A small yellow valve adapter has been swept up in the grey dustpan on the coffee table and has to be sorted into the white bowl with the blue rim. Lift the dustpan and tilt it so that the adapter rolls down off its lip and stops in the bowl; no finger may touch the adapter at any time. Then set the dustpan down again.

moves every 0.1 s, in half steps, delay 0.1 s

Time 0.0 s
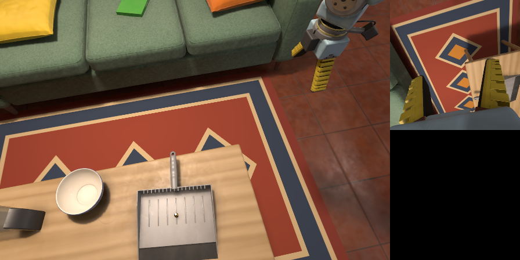C563 R571621355500600500521500402092e613548317

hold
B504500497
B514500488
B527500476
B540500465
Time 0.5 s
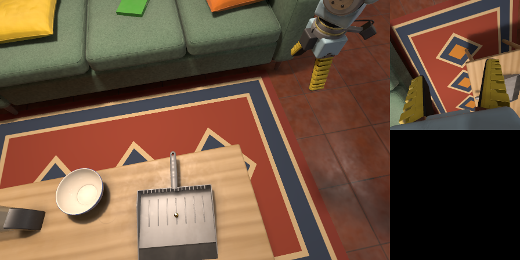C563 R570621356500600500518500402092e612548317

B550501456
B557503450
B560505447
B560508447
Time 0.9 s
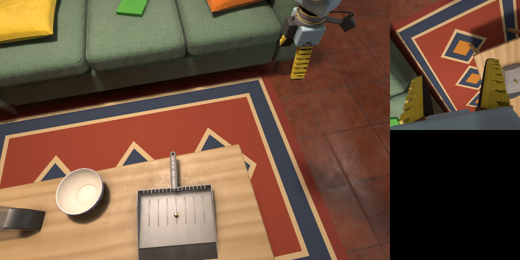C563 R561621366500600500505500400092e599548321

B556510450
B549510456
B539510464
B527508474
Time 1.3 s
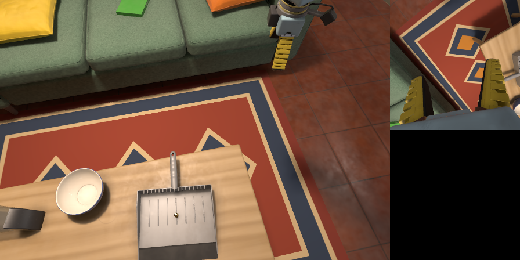C563 R554620373500600500490500400092e584548324

B514504485
hold
hold
hold
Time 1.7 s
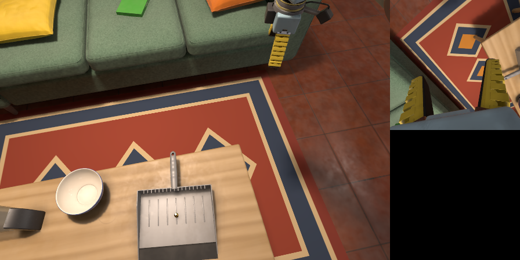C563 R553621375500600500486500401092e580548325

hold
hold
R483496483496510500462
R464492466494520498500
R444490450492526499500
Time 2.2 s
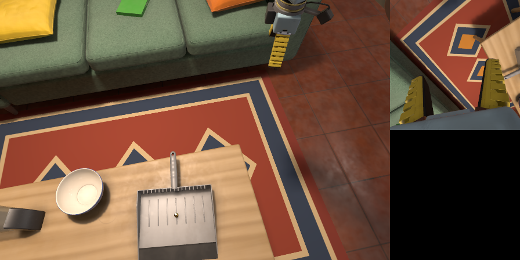C563 R552620373500600499483499401089e579548324

R436488440488532497500
R432484439488534497500
R428484439486534495500
R429488437486536495500
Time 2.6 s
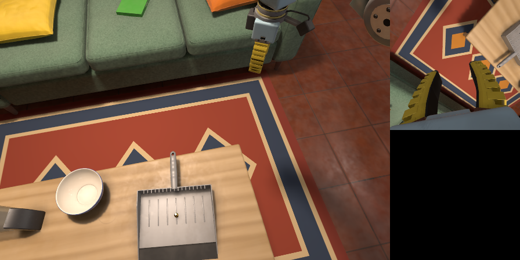C563 R538617361501600492461493408054e570549319

R430484439488536495500
R433486434485534493500
R432486439485534493500
R436486446489530491500e453490489
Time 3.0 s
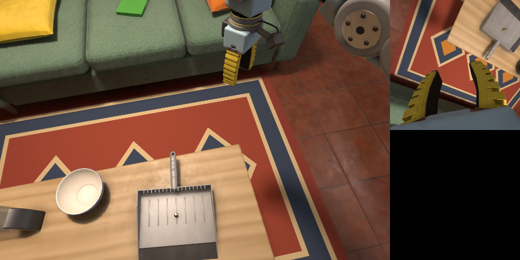C563 R523614347501598482438487423054e558548314

R446488450489526491500e472488504
R448488449489528493500e481488509
R440486446489530493500e472486506
R432486439487532491500e458486499
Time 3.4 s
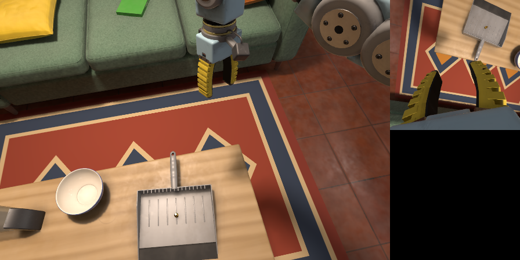C563 R511612336503597474421486440054e550546314

R430482439487534489500e450484495
R432484439489534487500e449484493
R433486436489532487500
R434484438489532487500
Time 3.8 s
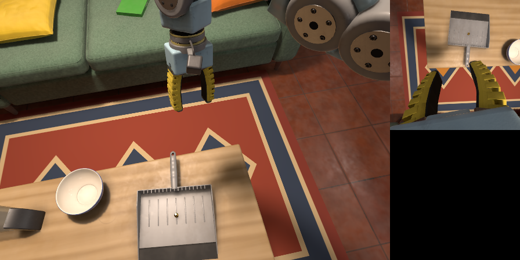C563 R495609322503594465408490463054e540543313

R436484444489530489500
R447488452491526489500
R461490461493520490500
R468490472496514494500
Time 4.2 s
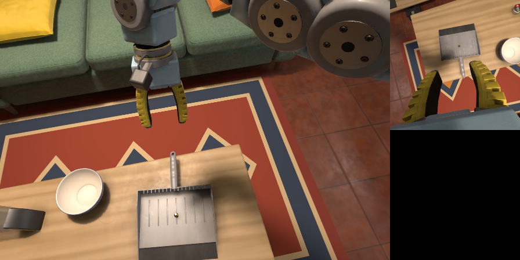C563 R482606309504590457401497485054e528539309

R485496487498508496500
hold
R502502500
hold
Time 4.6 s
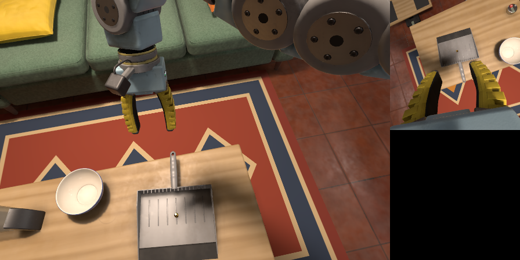C563 R477604306504589455400501492054e524538308

hold
hold
R500504500
R500510500e500510500
R500518500e500520500
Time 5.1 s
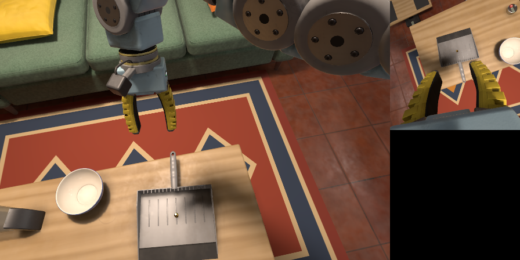C563 R478605306504589455400500492054e524538308

R502526500e502528500
R500534500e500534500
R500542500e500540500
R500548500e500544500
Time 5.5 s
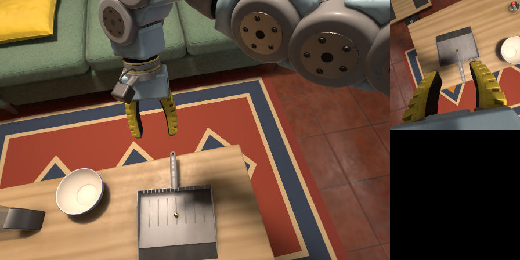C563 R478611306504589455400500492054e524544308

R500550500e500544500
R500544500e500542500
R500538500e500540500
R500540500e500540500
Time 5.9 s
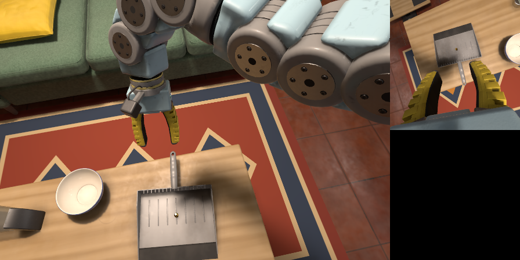C563 R478621306504589455400500492054e524553308

R500542500e500540500
R500538500e500540500
R500538502e500540498
R500538500e500540498
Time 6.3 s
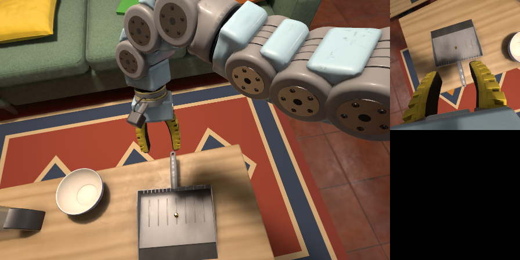C563 R478630306504589455400500492054e524562309

R500538500e500540500
R498540500e500540500
R500540500e500540500
R500538500e500540500
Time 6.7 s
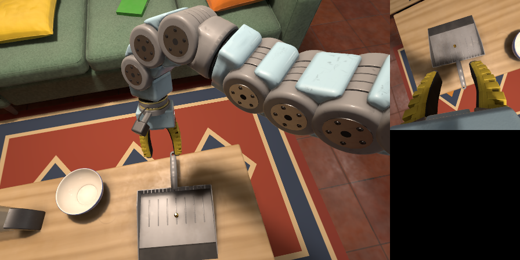C563 R478639306504589455400500492054e524571308

R500542500e500542500
R500544500e500542500
R500540500e500540500
R500540500e500540500
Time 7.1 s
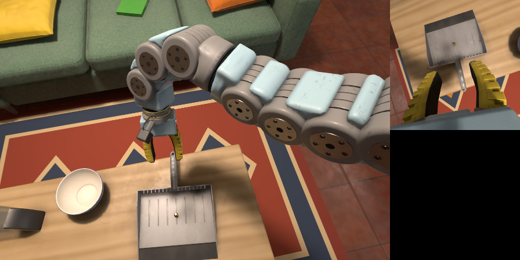C563 R478648306504589455400500492054e524580308

R500538500e500540500
R500538500e500540500
R500542500e500542500
R502542500e500542500
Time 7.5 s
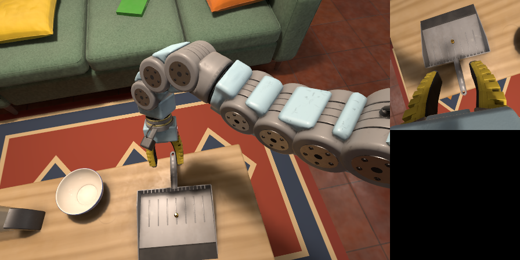C563 R477657306504589455400500492054e524589308

R502538500e500540498
R500536502e500538500
R498540500e500538500
R498540498e498538500
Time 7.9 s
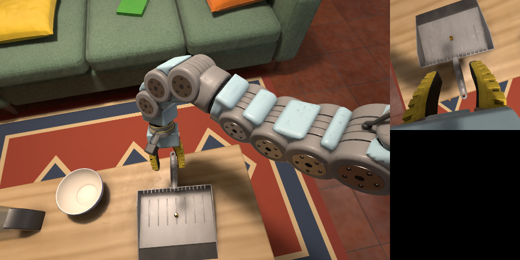C563 R478666306504589455400500492054e524597308

R500538500e500540500
R502534502e502540500
R502530500e502538500
R500522500e500530500
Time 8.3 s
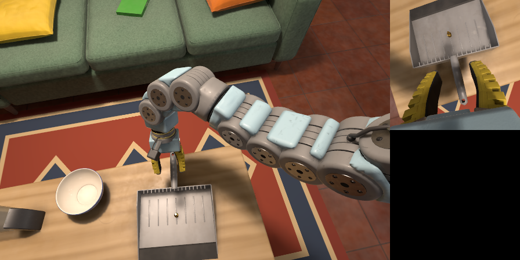C563 R478674306504589455400500492054e524606308

R498512500e498516500
hold
hold
hold
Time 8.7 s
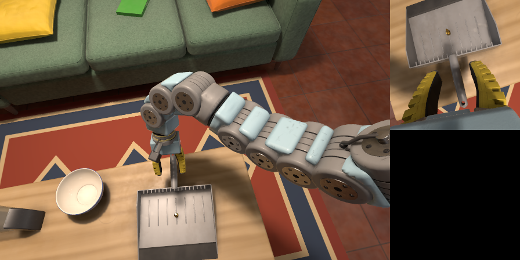C563 R477677306504589455400500492054e524610308

hold
R506522498
R508546495
R507562491500498500500
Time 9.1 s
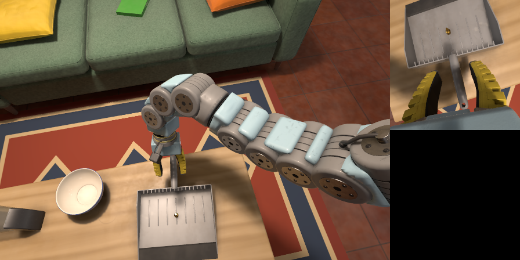C563 R478680306504589455400501492054e524611308

R503566490500498502500
R501562490
R501552492
R498538496
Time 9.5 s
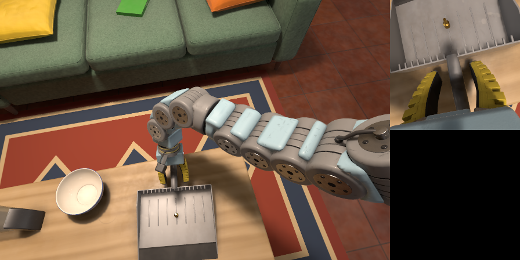C563 R479694303505589454400501490054e522614308

R496524498
R502512498
R502506498
R500502500
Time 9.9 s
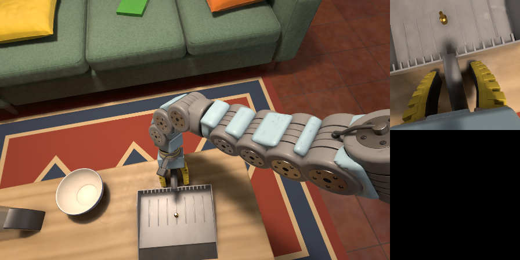C563 R479699302504589454400500491054e520613308

R498500500500500500460
R500500500500500500460
R500500500500500500460
R502500500500500500460
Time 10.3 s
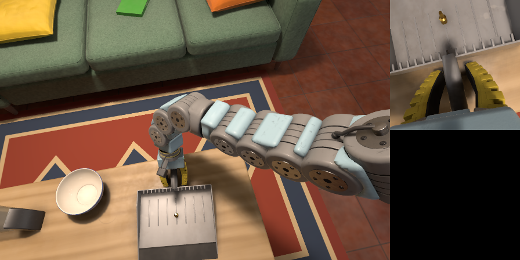C563 R479699302504589455400500491031e520614308

R500500500
hold
hold
hold
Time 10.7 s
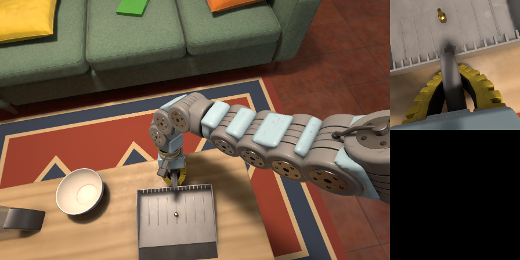C563 R479699302504589455400500491000e520614308

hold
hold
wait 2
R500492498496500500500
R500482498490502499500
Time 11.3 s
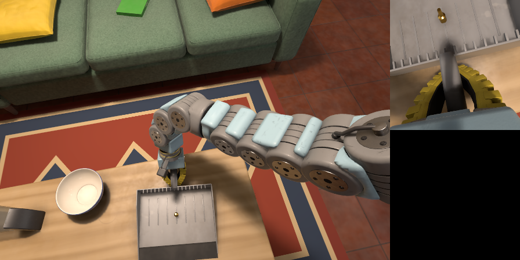C563 R479699302504589454400500491000e520614308

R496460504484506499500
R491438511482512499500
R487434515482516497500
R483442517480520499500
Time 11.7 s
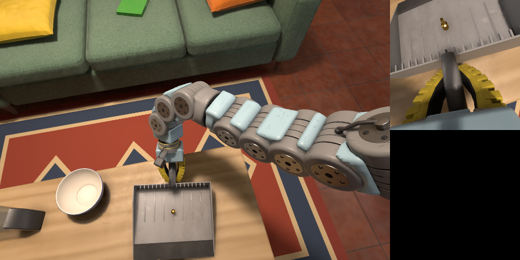C563 R478689304501584446400499497010e522612312

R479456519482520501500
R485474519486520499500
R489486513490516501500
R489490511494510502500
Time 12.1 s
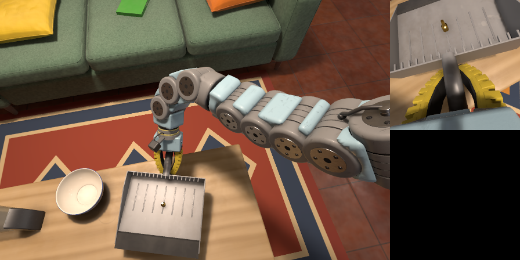C563 R475681307492578438401500513011e524608319

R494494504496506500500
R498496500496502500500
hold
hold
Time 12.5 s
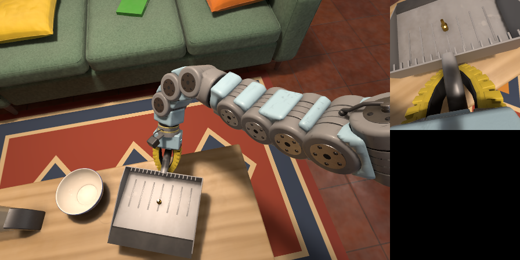C563 R474681308489577437401500516003e525608321

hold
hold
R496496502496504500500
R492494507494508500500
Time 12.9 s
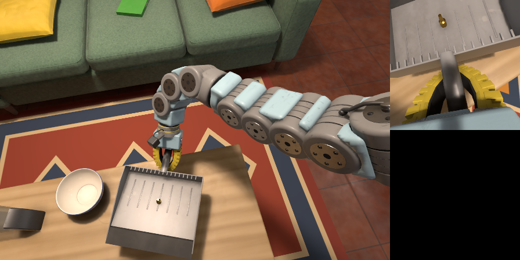C563 R474680308489576437401500517000e525608321

R491490513494512500500
R487488515494516500500
R485490517494522500500
R481490521496526500500
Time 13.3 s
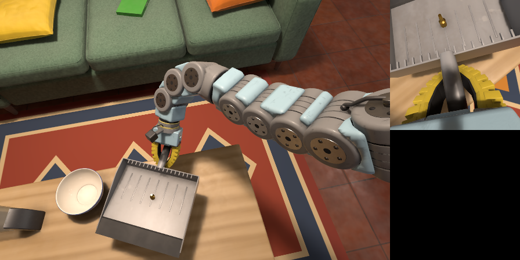C563 R471679311482574435404501527000e526607324

R480494525496528500500
R478498526498530502500
R476498530498530502500
R480500525500530500500
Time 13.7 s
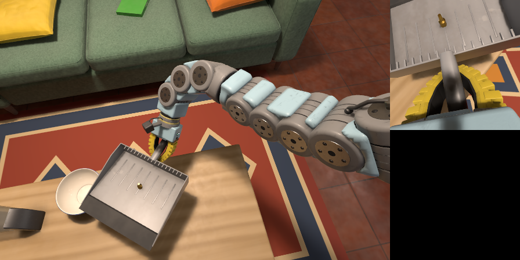C563 R466678317468574440412501548000e530610324

R480498527504530498500
R480498525508530497500
R480500525508530495500
R480498527508530495500
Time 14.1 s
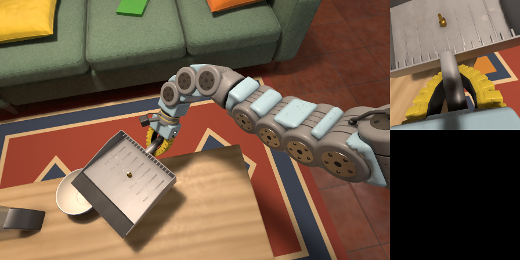C563 R462678323458577452426501567000e534613321

R480496525508528493500
R482494523508526493500
R481490519506522496500
R485488515504518496500
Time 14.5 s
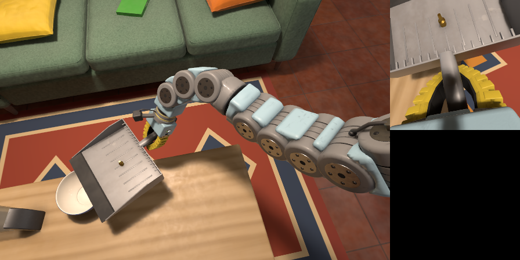C563 R458677328454582467442500582000e534614317

R491488511502514498500
R492488507502508500500
R496494506502504500500
hold
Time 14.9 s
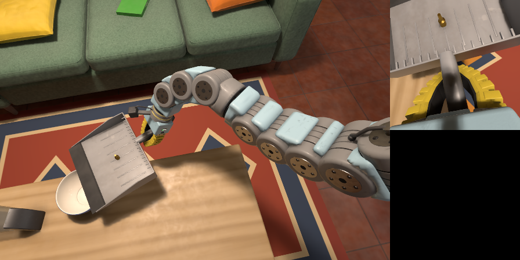C563 R456675330453584473450500586000e533614315

hold
hold
R498482496506496494500
R495466492511494483500
R489460489513492479500
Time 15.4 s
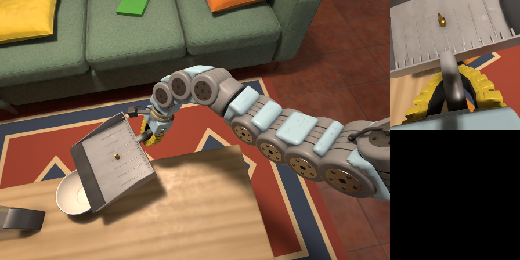C563 R457674330456586475449499586000e532613314

R489462489513492479500
R489466493513496483500
R491472493509498485500
R491474493507500487500
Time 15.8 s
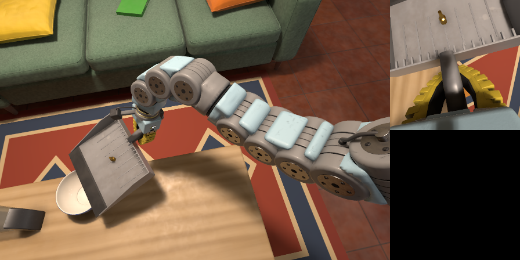C563 R454665328471594482445498583000e523606310

R492472495507500489500
R492474495505500492500
R492478497505500492500
R492480497505500492500
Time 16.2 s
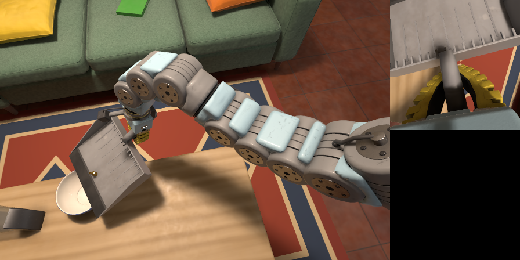C563 R453660326480597488444499583000e516601308

R492482495506500494500
R494484494504500494500
R496484496504500494500
R494486498
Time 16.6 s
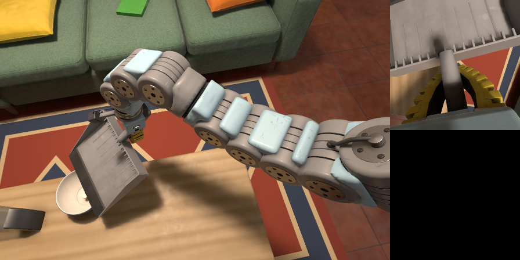C563 R451656325486599492444499583000e511596306

hold
hold
hold
hold
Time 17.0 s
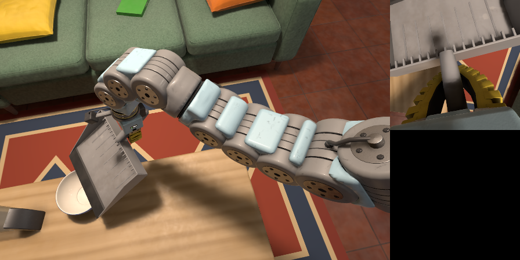C563 R451655325488599493444499583000e510595305

R506502494498492504500
R515504489496484506500
R527510484492480507500
R531516480490474507500
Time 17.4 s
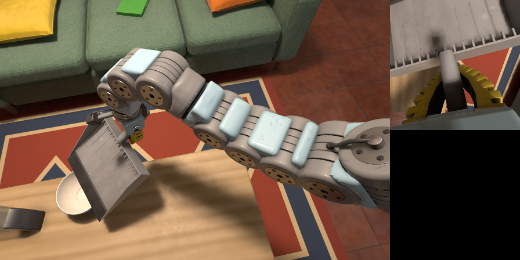C563 R452655324486599492439498579000e512597305

R531520480491470509500
R531522478489468509500
R533526478486468507500
R533526478486468507500
